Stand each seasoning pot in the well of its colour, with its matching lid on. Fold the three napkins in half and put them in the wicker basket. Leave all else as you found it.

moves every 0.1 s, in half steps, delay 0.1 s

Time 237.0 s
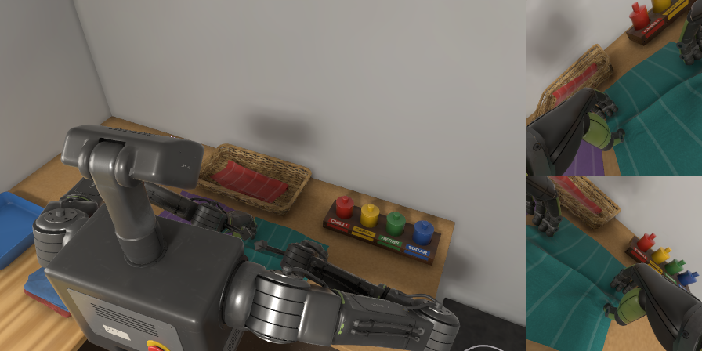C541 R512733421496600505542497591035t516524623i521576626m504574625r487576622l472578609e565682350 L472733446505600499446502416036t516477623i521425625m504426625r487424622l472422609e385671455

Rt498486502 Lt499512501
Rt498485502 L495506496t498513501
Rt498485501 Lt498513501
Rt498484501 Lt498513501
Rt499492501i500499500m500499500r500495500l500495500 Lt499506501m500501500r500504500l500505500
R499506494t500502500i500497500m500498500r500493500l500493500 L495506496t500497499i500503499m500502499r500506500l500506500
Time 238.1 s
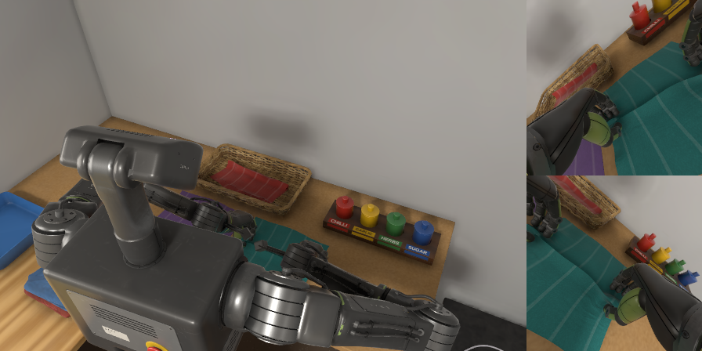C541 R512733421496600505542497591027t516527623i521568624m504570624r487569622l472571610e565682349 L472733447505600500446503416013t516461620i521435624m504430624r487430622l472428609e385671455

R503500505502500499500t501514496i499493499m500495499r500497500l500497500 L499502503i500506499m500506500r500506500l500505500
R501500502t499489504i500505502m500502502r500497500l500497500 L498502501502500499500t500496499i500505499m500505500r500505500l500505500
Rt499495503i500501501m500500501r500497500l500496500 L498504501m500505500r500505500l500505500
R501502502t500504499i500496499m500498500r500497500 L498504501t500496499i499504499r500504500
R500502504t501512496i500492498m500497500 L499504503m500504499l500503500
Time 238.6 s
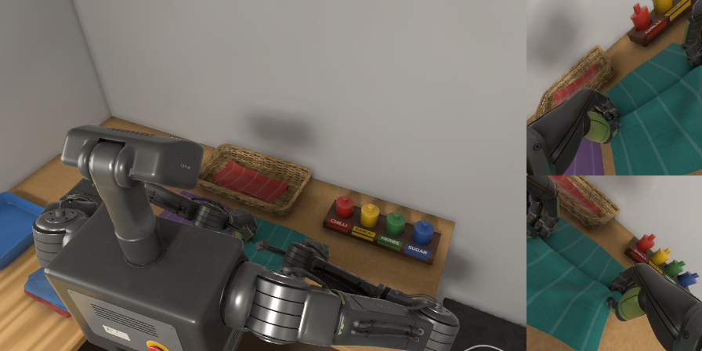C541 R513734422497600506542496591010t516539621i521563624m504564623r487564622l472566610e565682350 L473733448506600501446504416002t517456619i521440623m504436624r487437622l472436610e385671455

R502502504502500499500t501513496i500493499m500497500r500498500l500498500 L499504503m500504499r500502500
R501502502m500498500r500498500l500498500 L499504503t500498500i500503500r500502500l501502500
Rt501505499r500498500l500497500 Lt500500501i500502500m500502500
Rt500502500i500497500m500499501r500497500l500497500 Lt499502501i500500501
Rt500499501i500499500 Lt499503502m500501501r500502500l500502500
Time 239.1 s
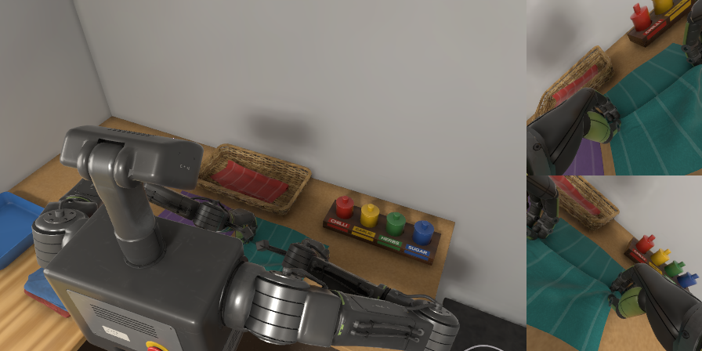C541 R514734423497600507542495591001t516544620i521559624m504562623r487561622l472562610e565682350 L473733448506600501446504416001t517457621i520442624m504439624r487441622l473439610e386671455

Rt499497501i500500501m500500501r500497500l500498500 Lt499505502i500498501
Rt499496501i500501500m500500501 Lt499505502
Rt499495502i500502501 Lt499505502r500502500l500502500
Rt499495502m500501502l501499500 Lt499506502
Rt499494503i500502501 Li501499501
Rt499494502r500499500 Lt499507502i501499501
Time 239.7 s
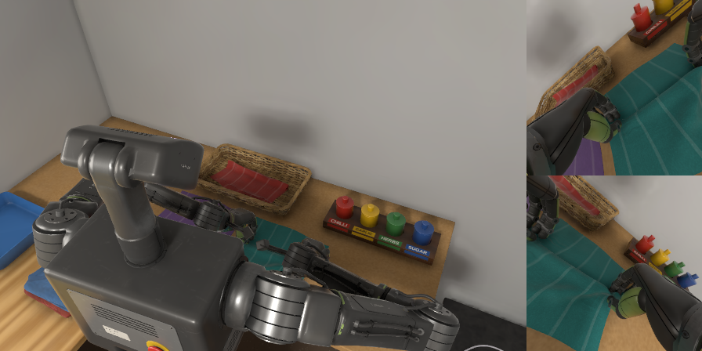C541 R514734423497600507542495591003t516541622i521559625m504560624r487558622l472560610e565682350 L474733449506600501446504416003t516459622i520440625m504440624r487443622l473442610e386671455

Rr500498500l500499500
Rr500499500 L495500498
R499506498t499493502r500501500l500501500 L496492497
Rt499497501i500499500m500501501r500499500l500499500 L497486499
R499506498t500505498i500495498m500499500 L499482498
Rt501513495i500491497m500497499 L499484498i500499500l500499500
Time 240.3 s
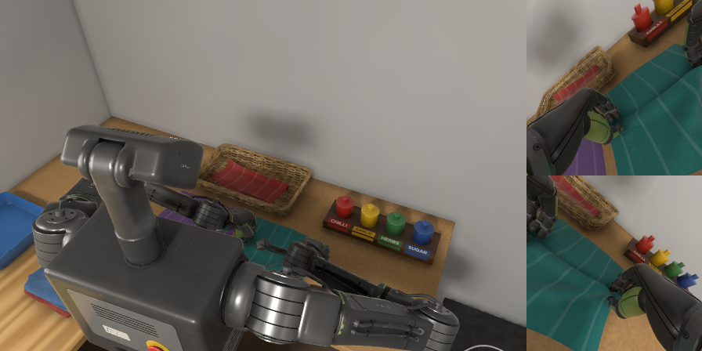C541 R514733424497600507542495591003t516541622i521560625m504559624r487557622l473559610e565682350 L473732449506600501446504416010t516465624i521440625m504440625r487444622l473442610e385671455

Rt501516494i499490497 L499488498t499503501i500497500m500497501r500496500l500495500
Ri499492497 L496490497t499509501i500492500m500492501r500488500l500493500
Rm500496499 L496492497t500510500i500492500m500492500l500489500
Ri500492497l500499500 L499494498t500511500i500491500m500491500r501491499l500488500
Rt502515494r500499499 L499496498r500493500
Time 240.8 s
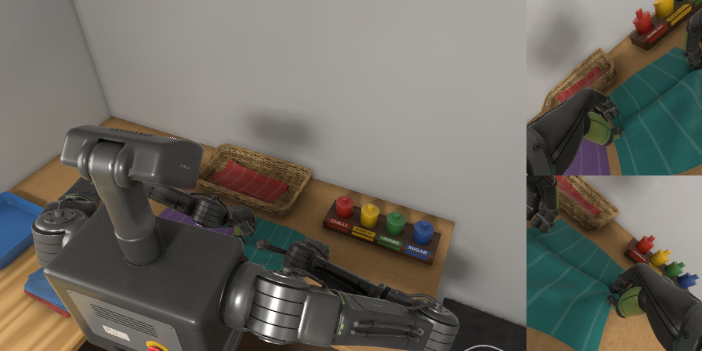C541 R514733424497600507542495591001t516543622i520557624m504559624r487556622l473558610e565682350 L473729448506600501446504416024t515472625i521433625m504433625r487434622l472435610e385669455

Lt500504500r500495500l500494500
Rm500495499
Ri499491497
hold
Rr500499500 L499498498t500503500i500497500m500497500r500497500l500497500
L498498496
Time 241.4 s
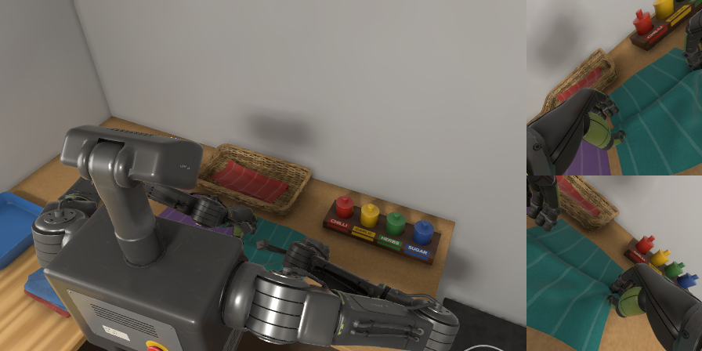C541 R514733424497600507542495591000t516543622i520557624m504559624r487555621l472557610e565682350 L473729448506600501446504416036t515479624i521428625m504428625r487427622l472425610e385669455

Rt502516493l500499500
hold
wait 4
L499502498t500501500i500499500m500499500r500499500l500499500
L500510500
L500516500498500501500
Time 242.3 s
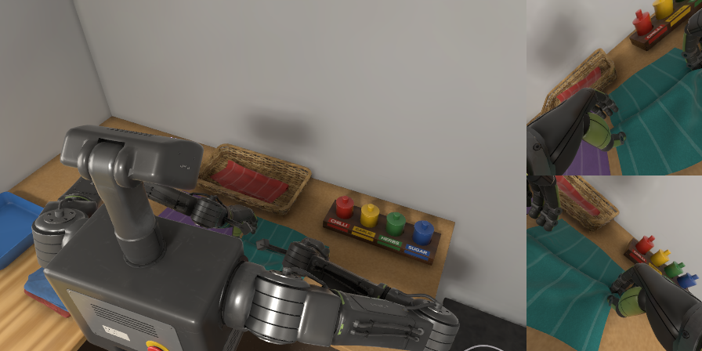C541 R514733424497600507542495591000t516543622i520557625m504559624r487555621l472556610e565682350 L473729448506600501446504416042t515482624i521425625m504425625r487424622l472422610e385669455

L497516499
L497516499498500501500
L497514499
L499510498
hold
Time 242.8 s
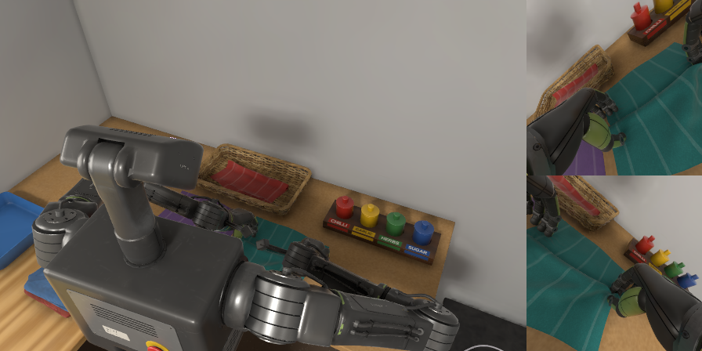C541 R514733424497600507542495591000t516543622i520557625m504559624r487555621l472556610e565682350 L473733448505600499446502416044t515482624i521424625m504424625r487424622l472421610e385671455

hold
L497506499
Lt502501501
L497504499500500500500
L497504499
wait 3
L497504499498500501500
Lt502502500
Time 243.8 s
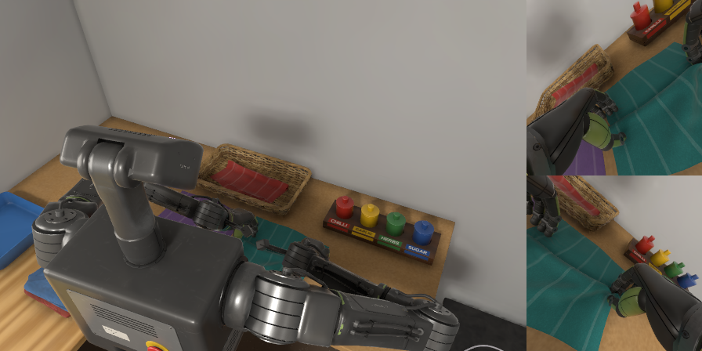C541 R514733424497600507542495591000t516543622i520557625m504559624r487555621l472556610e565682350 L473733448505600499446502416043t514482625i521424625m504424625r487424622l472421610e385671455

hold
Lt501496499i500502500m500501500r500506500l500506500
L498504496t501491499i499504500m500502500
L497504495t501484497i499508499m500504499
L496504493t502478495i499511498m500506499
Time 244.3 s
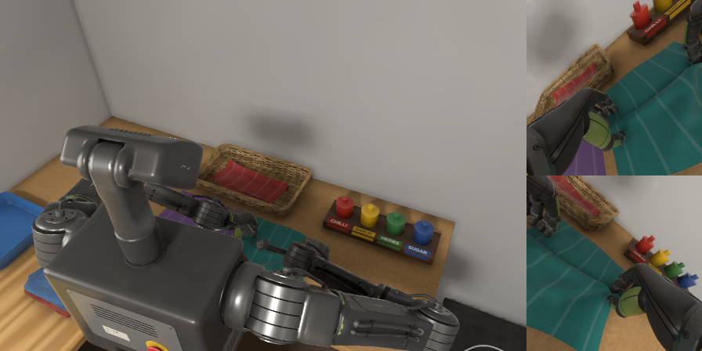C541 R514733424497600507542495591000t516543622i520557625m504559624r487555621l472556610e565682350 L473733448505600498446501416038t515478624i521427625m504424625r487429622l472427610e385671455

L494504492t501481495i500511498m500508499r500502500l500503500
L494504492t501487496i500508498m500509499r500503500l500504500
L494504492t500492498i500506499m500509499r500505500l500505500
L495504491t500498500r500505500l500505500
L495504491500500500500t500498500i500503499m500506499r500504500
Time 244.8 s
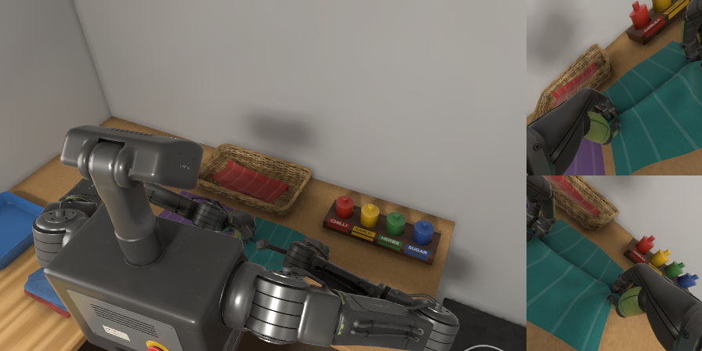C541 R514733424497600507542495591000t516543622i520557625m504559624r487555621l472556610e565682350 L472733447505600499446502416006t517456619i520439623m504430624r487432622l472431610e385672454

L495504491t500500501i500502500m500505500r500504500l500504499
L494504494t499503502i500500501
Lt499506503i500498501m500502501
L495506496t499507503i500498501r500502500l500502500
Lt499515504i501493502m500500501r500495500l500495500
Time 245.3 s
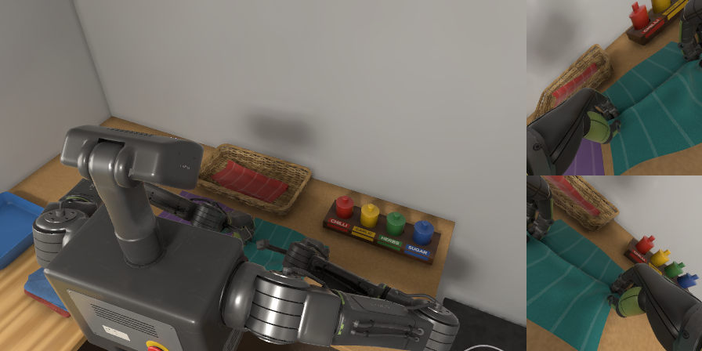C541 R514733424497600507542495591000t516543622i520557625m504559624r487555621l472556610e565682350 L472733446506600499446502416007t516459621i520440624m504434624r487438622l472436609e384672454

hold
R499498498500500500500 L499498498500500500500
Lt499509501i500498500m499500501
Ri500490496m501494498 Lt500508501m499500501
Lt500507501
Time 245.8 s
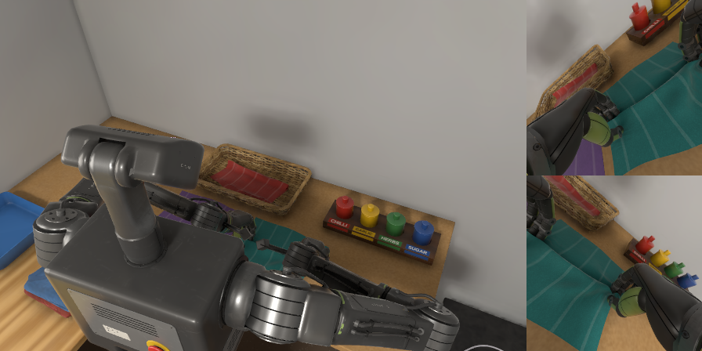C541 R514733424497600507542495591000t516543622i520557625m504558624r487554621l472556610e565682350 L472733447506600500446503416021t515470624i521434625m504434625r487433622l472431609e385672454

Lt500506501
Lm500499500
L497502499
Lt500498500i500501500m501501500r500506500l500506500
L498500501498500501500t501488498i500505499m501504499
Lt502480494i499510497m500506498
L499500503t502478493i499511497m500507498r500503500
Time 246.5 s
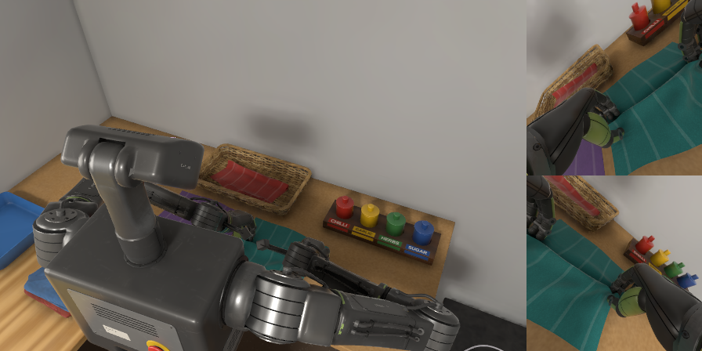C541 R514733424497600507542495591000t516543622i521557625m505559624r487554621l472556610e565682350 L472733447505600499446502416022t515472624i521435625m504434625r487437622l472436609e385672454

L501498502t501485494i500508497m500506498r500503500l501502500
L501496502t501493497i500505499
L501496502t501493498i500506499m500503500r500502500l500503500
L499498503r500502500
L500498504t501492497i500507498m500503500r500502500l500503500
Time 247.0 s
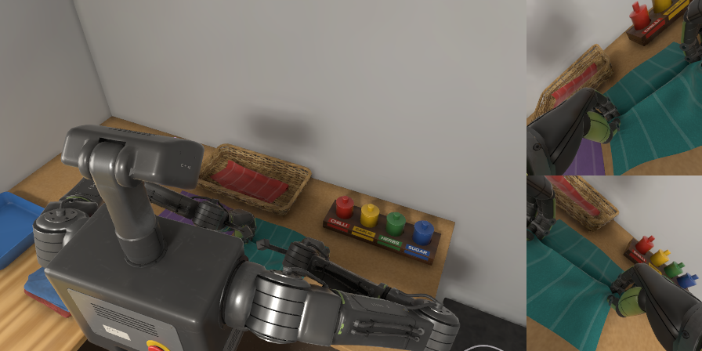C541 R514733424497600507542495591000t516543622i521557625m505559624r487554621l472556610e565682350 L472733447505600499446502416000t517455619i521442623m504442623r487441622l473439609e385672454

Lt501491496i500509497m500503499r500503500l500503500
L501498502m500503499
L501498502t500490496r500502500
L499498503
Li499509497m500503499r500501500l500501500
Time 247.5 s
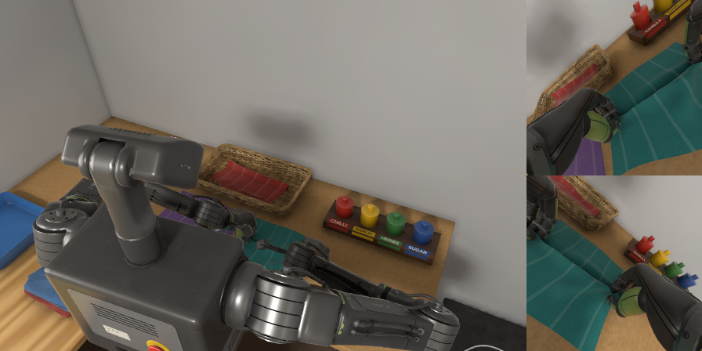C541 R514733424497600507542495591000t516543622i521557625m505559624r487554621l472556610e565682350 L473733448505600499446502416000t517455620i521442624m504445623r487445622l472443609e385672454

Li499510497r500501500
Lt500490496
Lt501489496r500501500l500501500
Lm500503499r500501500
Li499511496
Lt501488495m500504499r500501500l500501500
hold
R497496499 L499496498m501504499r500501500
R498490501 L499490498l501501500
R498480501 L499480498
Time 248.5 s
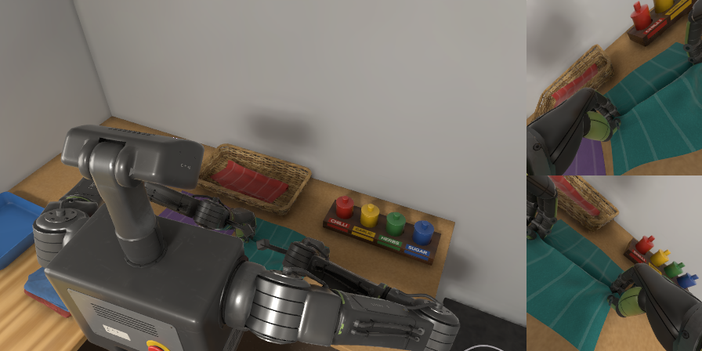C541 R514733424497600507542495591000t516543622i521557625m505558624r487554621l472556610e565682350 L473733449505600499446502416000t517455621i521442625m504446624r487447622l472445609e385672455

R500466500 L497466499i500512496m500504498r500501500
R500452500498500501500 L497454499
R500444500 L499446498t501487495e501466511
R498438501 L499440498l500501500
R501438502497500499500 L499440498
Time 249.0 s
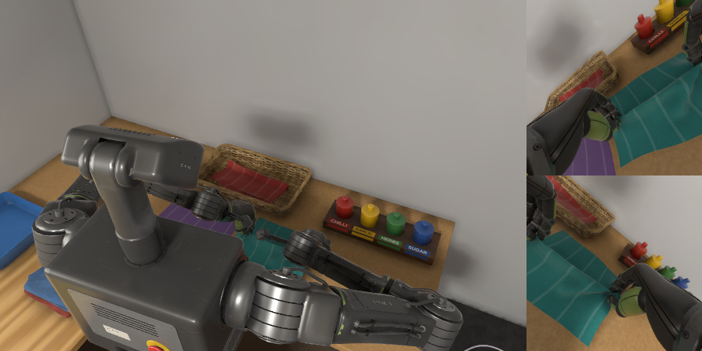C541 R514724424497600506542496591000t516543622i521557625m505558624r487554621l472556610e566679352 L473723449505600499446502416000t517455621i522442625m504446624r487448622l473446609e385667456

R501438502 L497440499i498513495m500505498r500501500
R496438502498500501500 L496440500
R494440506498500501500e503478528 L490442507t501487494
R488442511e497478542 L484446513
R479448520498500501500 L475454520
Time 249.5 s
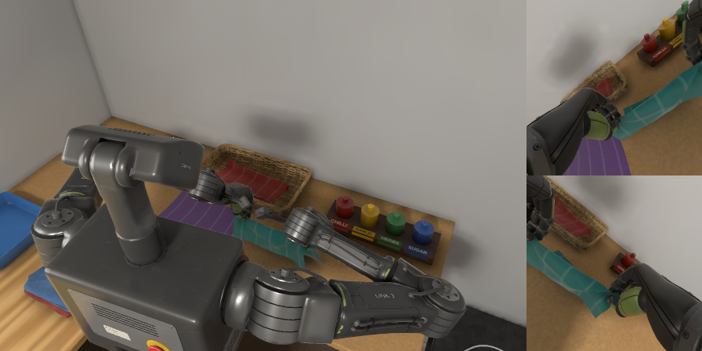C541 R514707425496600505542497591000t516543622i521557625m505558624r487554621l472556610e568673357 L472707449505600499446502416000t516454622i521442625m503447624r487449622l473447609e384658458

R469460530 L465466528
R461474537 L458476536e448478491
R457484539499500498500 L454488538e442484488
R455492540 L454494538e442490485
R455496540 L456496537
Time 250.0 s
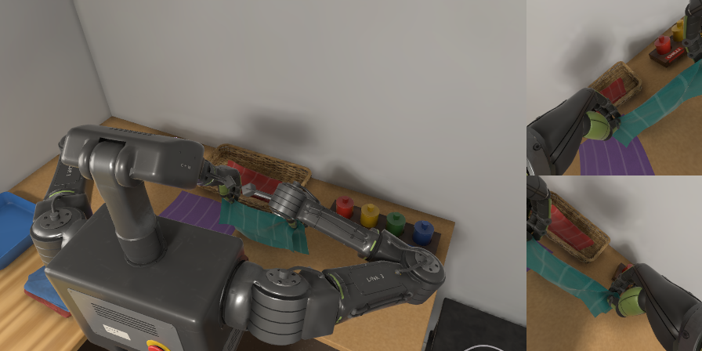C541 R506698433496600503542499591000t516543622i521557625m505558624r487554621l472556610e562673375 L463699458505600499446502416000t516454622i521442625m503447624r487449622l473447609e372652456

R457496539 L457496539498498501500
R457496539 L457496539
R457496539 L456496537500500500500
R457496539 L456498537
R457498539e462494543 L456498537
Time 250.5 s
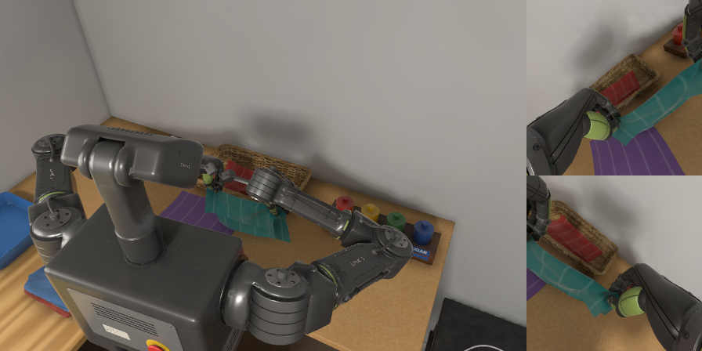C541 R494698445496600503542499591000t516543622i521557625m505558624r487554621l472556610e551674390 L452699469505600498446501416000t516454622i521442625m503447624r487449622l473447609e358651451

R458498540 L457496539
R458496540501500502500 L459496538
R457496539 L459496538
R461496537 L460496535
R465496532500500500500 L464496530
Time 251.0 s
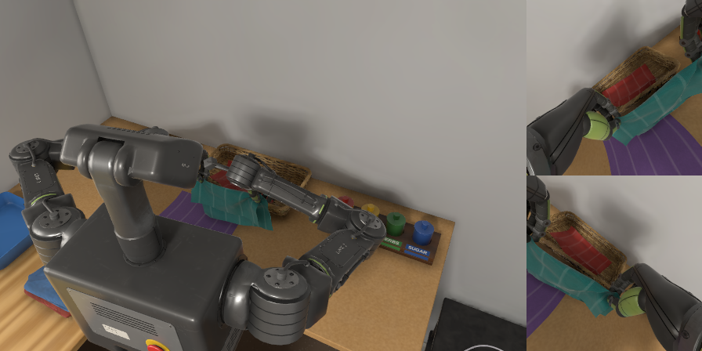C541 R482697456496600502542500591000t516543622i521557625m505558624r487554621l472556610e540673401 L440699480505600498446501416000t516454622i521442625m503447624r487449622l473447609e348650446

R472496524e472486524 L472496524
R483496516e485486515 L482496514498500501500
R493498508e493488508 L492496506
R498498501e497494504
Re501496502
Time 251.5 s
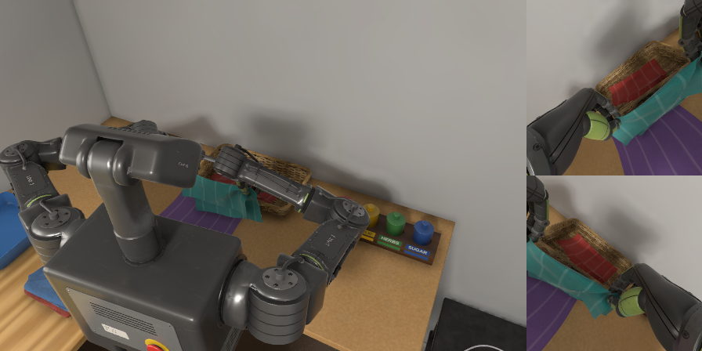C541 R475697463496600502542500591000t516543622i521557625m505558624r487554621l472556610e533670406 L433698486505600497446500416000t516454622i521442625m503447624r487449622l473447609e344650443

L501498497
hold
hold
hold
R504498495 L503498496
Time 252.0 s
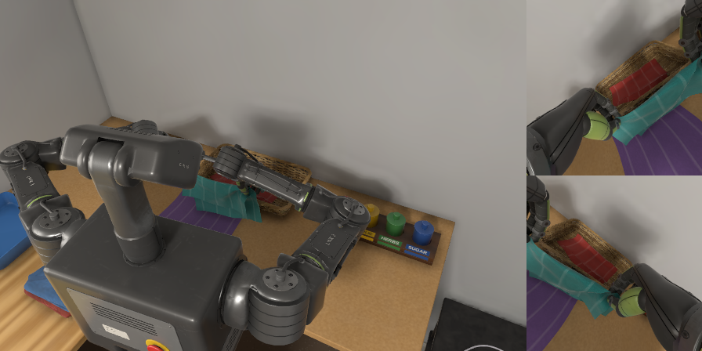C541 R475697463496600502542500591000t516543622i521557625m505558624r487554621l472556610e534669407 L433698486505600497446500416000t516454622i521442625m503447624r487449622l473447609e344650443

L504498495
hold
hold
hold
hold
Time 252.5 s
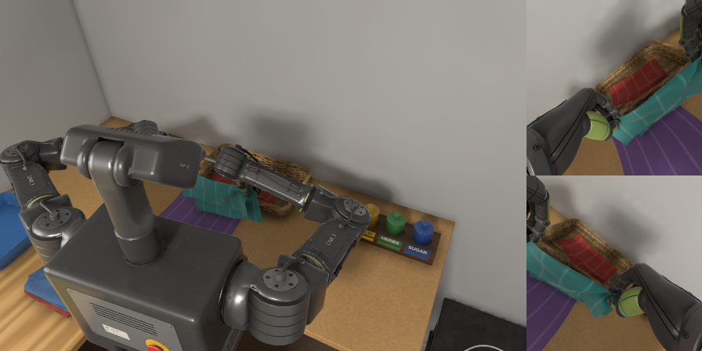C541 R476697463496600502542500591000t516543622i521557625m505558624r487554621l472556610e534670406 L433698486504600497446500416000t516454622i521442625m503447624r487449622l473447609e344650443

R503500501 L501498502e501490502
R503502505 L504498507e507494505
R506508511 L507498517e508498507
R506512515 L509500525e512500510
R506516520 L510502531e518502513
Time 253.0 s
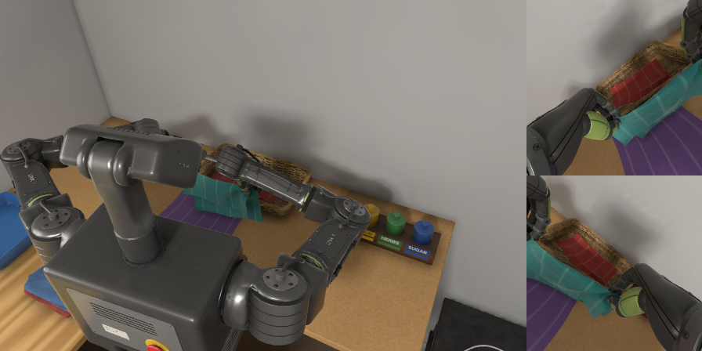C541 R476698464496600502542500591000t516543622i521557625m505558624r487554621l472556610e534670406 L434699488505600497446500416000t516454622i521442625m503447624r487449622l473447609e345649444

R506516524 L509502534
R507516526 L512502535
R507516526 L516504534502500499500
R509514525 L518506534
R511512526 L517506532
